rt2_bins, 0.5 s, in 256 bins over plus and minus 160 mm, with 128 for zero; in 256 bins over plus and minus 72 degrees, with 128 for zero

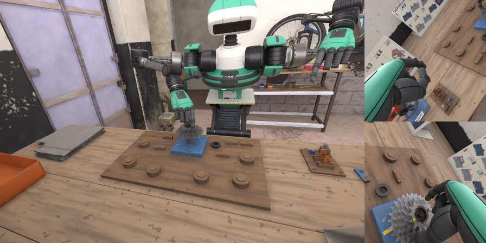R 485 -137 126, 0 0 -100, 82 58 0, 47, tips 15 4 125, 15 88 125, 6 43 74, -10 40 65, -22 39 58. L 395 300 281, 0 -1 -100, -91 42 0, 0, tips 33 -78 94, 29 -110 122, 6 -40 64, -10 -38 59, -22 -37 54. Base. Camera 1054 43 421, -85 -31 -43, -29 95 -10

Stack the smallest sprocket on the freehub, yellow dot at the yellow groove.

0 128 128 138 128 128 128 178 128 138 128 128 117 128 128 128 128 128 128 128 129 128 129 128 128 128 128 128 128 255 128 128 128 128 128 128 128 128 128 128 128 128 128 128 128 128 128 128
